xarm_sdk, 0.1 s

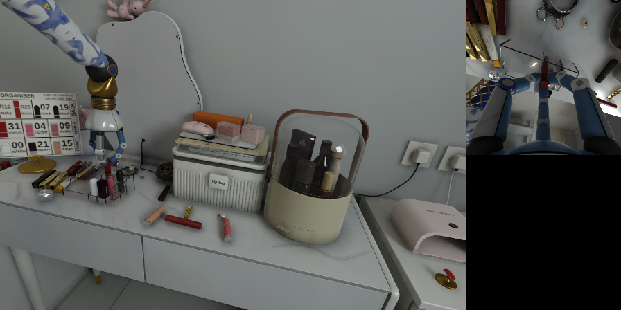R 531 115 104, -7 -2 -100, 46 -89 -1, 13, tips 0 -13 146, 13 8 146, -13 8 146. Base. Camera 370 -594 419, 63 67 -39, 75 -65 9
arm.set_servo_cartesian([530.6, 114.7, 103.6, -179.3, 4.4, 27.3])
arm.set_gripper_position(75)
arm.move_thumb(0.0, -12.8, 146.4)
arm.move_index(12.6, 8.2, 146.2)
arm.move_middle(-13.0, 7.6, 146.3)
base.move(0.0, 0.0, 0.0)

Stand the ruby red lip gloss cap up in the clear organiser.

arm.set_servo_cartesian([530.6, 115.8, 102.3, -179.3, 4.3, 27.3])
arm.set_gripper_position(0)
arm.move_thumb(0.0, -9.3, 145.2)
arm.move_index(8.7, 5.2, 144.2)
arm.move_middle(-8.0, 5.7, 144.3)
base.move(0.0, 0.2, 0.0)
